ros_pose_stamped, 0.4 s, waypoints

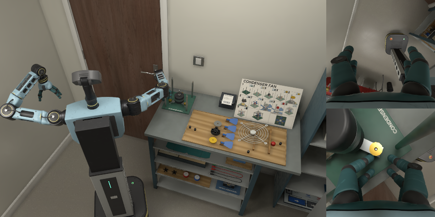R 456 -510 37, -39 -18 -90, -42 91 0, 28, tips 19 -21 131, 19 22 131, -19 23 131, -19 -22 131. L 341 322 313, 0 0 -100, 0 -100 0, 112, tips 19 66 131, 19 -66 131, -19 -66 131, -19 66 131. Base. Camera -1145 -245 1457, 72 -10 -69, -18 -98 -4
right_pose: {position: {x: 0.4565, y: -0.5103, z: 0.0368}, orientation: {x: 0.210, y: -0.953, z: 0.047, w: 0.213}}
right_gripper: {position: 0.0276}
right_thumb: {thumb_x: 0.0189, thumb_y: -0.0214, thumb_z: 0.1312}
right_index: {index_x: 0.0186, index_y: 0.0224, index_z: 0.1307}
right_middle: {middle_x: -0.0186, middle_y: 0.0225, middle_z: 0.1311}
right_ring: {ring_x: -0.0186, ring_y: -0.0221, ring_z: 0.1308}
left_pose: {position: {x: 0.3405, y: 0.3221, z: 0.3129}, orientation: {x: -1.000, y: 0.000, z: 0.002, w: 0.000}}
left_gripper: {position: 0.1117}
left_thumb: {thumb_x: 0.0186, thumb_y: 0.0661, thumb_z: 0.1311}
left_index: {index_x: 0.0186, index_y: -0.0661, index_z: 0.1310}
left_middle: {middle_x: -0.0186, middle_y: -0.0661, middle_z: 0.1310}
left_ring: {ring_x: -0.0186, ring_y: 0.0661, ring_z: 0.1310}
base: {forward: 0.0000, left: 0.0000, turn_left: 0.000}

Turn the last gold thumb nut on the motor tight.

right_pose: {position: {x: 0.4380, y: -0.5213, z: 0.0365}, orientation: {x: 0.209, y: -0.953, z: 0.047, w: 0.212}}
right_gripper: {position: 0.0280}
right_thumb: {thumb_x: 0.0189, thumb_y: -0.0218, thumb_z: 0.1316}
right_index: {index_x: 0.0186, index_y: 0.0225, index_z: 0.1306}
right_middle: {middle_x: -0.0186, middle_y: 0.0226, middle_z: 0.1311}
right_ring: {ring_x: -0.0186, ring_y: -0.0222, ring_z: 0.1311}
left_pose: {position: {x: 0.3395, y: 0.3217, z: 0.3134}, orientation: {x: -1.000, y: 0.000, z: 0.001, w: 0.000}}
base: {forward: 0.0002, left: 0.0000, turn_left: 0.001}
